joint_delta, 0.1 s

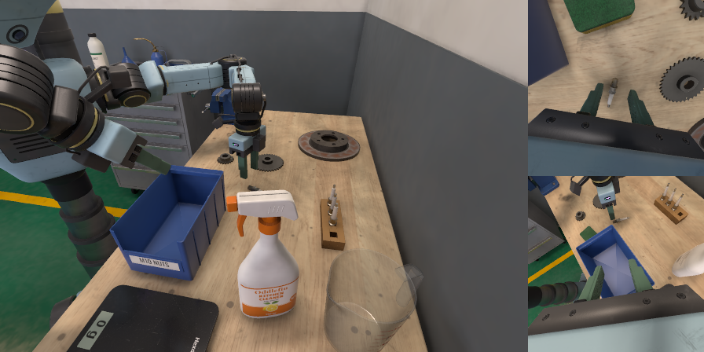R joints 103 -4 -86 58 -49 73 -51, 431 189 244, -26 59 -77, 92 39 0, 45. L joints 135 91 -133 118 91 -92 53, 322 449 73, 0 0 -100, -43 90 0, 45. Torso joints 274. Camera 866 133 489, -68 46 -57, 56 83 0

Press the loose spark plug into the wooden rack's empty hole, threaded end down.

R495503480532500362589500 L501501500500500500499500
